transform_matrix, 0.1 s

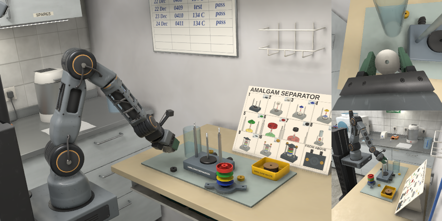R 495 -48 109, 73 15 -66, 20 -98 0, 54. Base. Camera -456 -1121 690, 63 72 -29, 73 -68 -9
matrix: 0.650 0.203 0.733 0.495 0.133 -0.979 0.153 -0.048 0.749 -0.002 -0.663 0.109; gripper: 0.054
base: 0.000 0.000 0.000

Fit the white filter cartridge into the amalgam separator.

matrix: 0.658 0.147 0.739 0.484 0.100 -0.989 0.107 -0.089 0.747 0.003 -0.665 0.138; gripper: 0.045
